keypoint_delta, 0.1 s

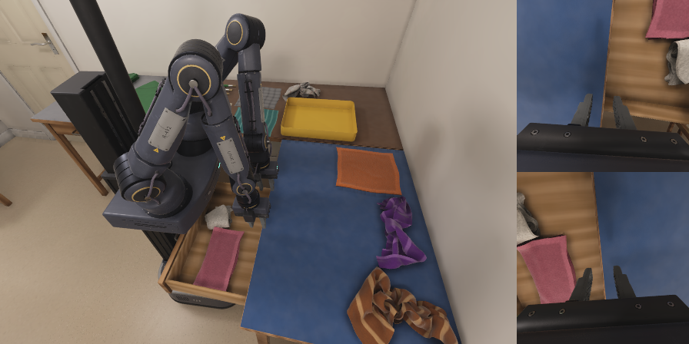R -36 726 450, 15 99 -3, 97 -15 -20, 33. L -1 726 614, 14 99 -3, -97 15 20, 33. Base. Camera 1589, -3 72 69, 100 5 0

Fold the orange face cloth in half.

R499500500501499500501499500 L499499499500501501500501501 B533536500
